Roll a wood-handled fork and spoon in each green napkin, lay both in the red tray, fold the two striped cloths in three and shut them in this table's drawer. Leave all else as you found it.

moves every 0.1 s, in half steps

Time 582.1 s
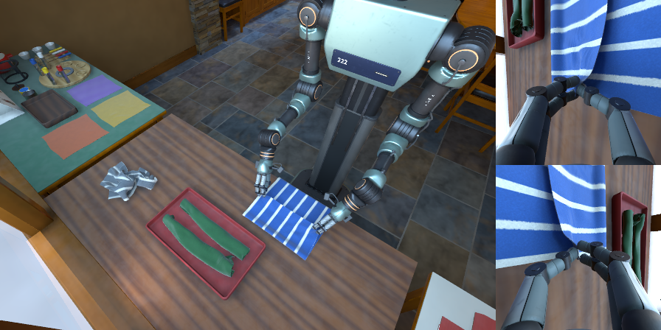C551 R518725391489574434451438439000t500492644i512506645m488509646e572666491 L569725350438575475550561561000t500504642i512494644m488494645e654666426

hold
hold
hold
hold
R504502505 L504502505
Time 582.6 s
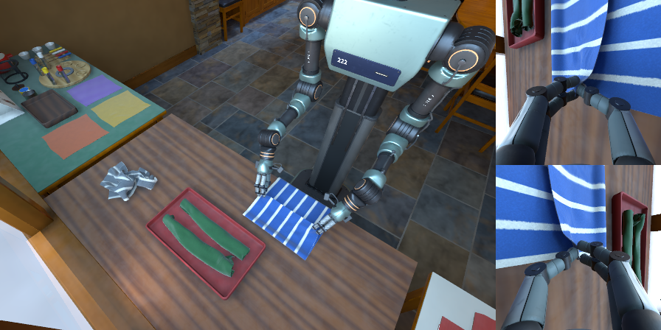C551 R518725390489574434451438439000t500492644i512506645m488509646e572666491 L569725350438575475550561562000t500504642i512494644m488494645e654666425

R505506506 L506506508
R507510509 L507510509
R507508509 L507510509
R507508509 L507508509
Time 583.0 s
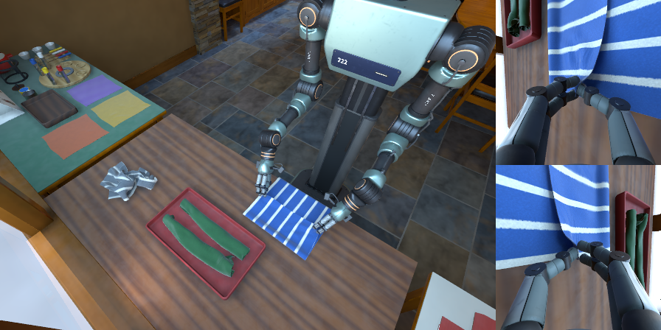C551 R519727392489574434451438439000t500492644i512506645m488509646e573666492 L570727351438575475550561562000t500504642i512494644m488494645e655666426

R506508508 L507508509
R505508509 L507508509
R505508509 L506508508
R505504506 L505504506
